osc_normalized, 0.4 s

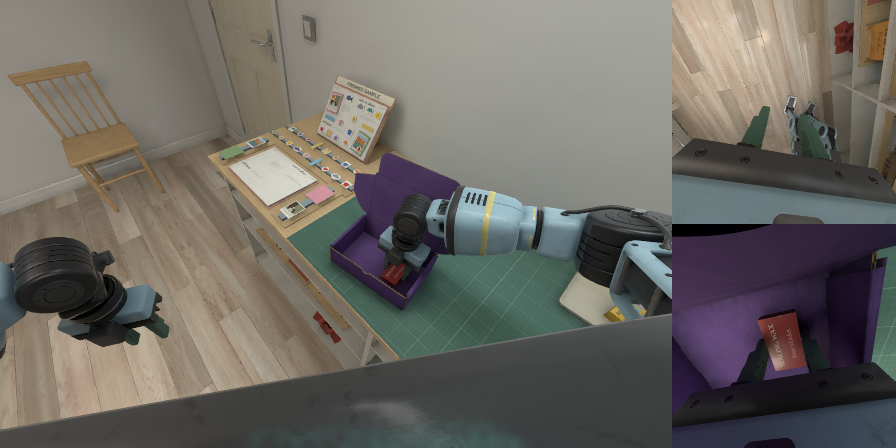R 463 -232 22, 0 1 -100, -76 -65 0, 44. L 334 298 137, 1 -1 -100, 8 -100 1, 40. Base. Camera 106 -12 630, 66 -10 -74, -16 -99 0

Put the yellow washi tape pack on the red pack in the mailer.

[0.000, 0.000, 0.000, 0.000, 0.000, 0.000, -0.07, 0.000, 0.000, 0.000, 0.000, 0.000, 0.000, 0.27, 0.000, 0.000, 0.000]
